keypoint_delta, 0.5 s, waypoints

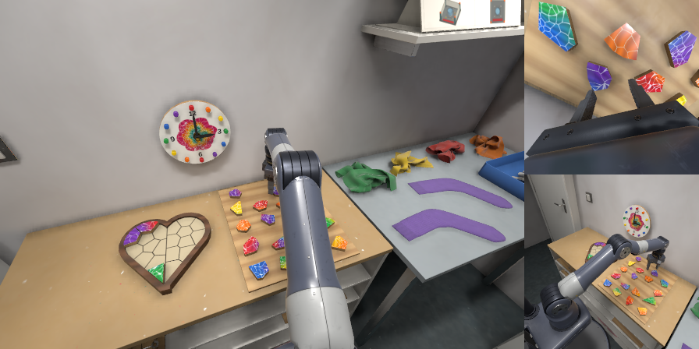R 47 645 725, -1 100 -1, -33 -1 -94, 61. Base. Camera 710, 0 63 78, 100 0 0

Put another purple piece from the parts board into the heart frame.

R525508513510499498494500504 B500500500
